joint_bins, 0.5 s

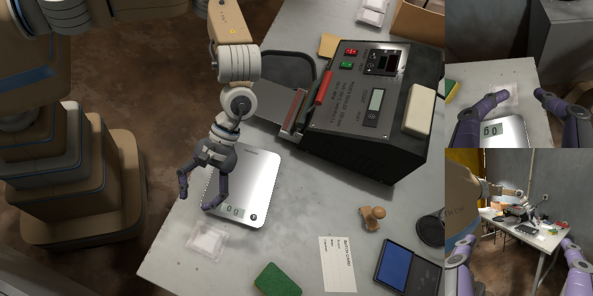R joints 37 45 -14 129 -55 31 160, 294 -82 301, -10 99 -7, 99 10 6, 126, tips 0 -74 146, 0 74 147. L joints 97 97 -97 101 -48 23 154, 402 474 131, 55 -45 -70, -63 -78 1, 36, tips 0 31 145, 0 -22 145. Torso joints 401. Camera 620 460 798, -44 13 -89, 19 98 4

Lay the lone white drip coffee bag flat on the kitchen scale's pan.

128 128 128 128 128 128 128 255 128 128 128 128 128 128 103 90 110 98 157 121 145 81 128 128 128 128 128 128 128
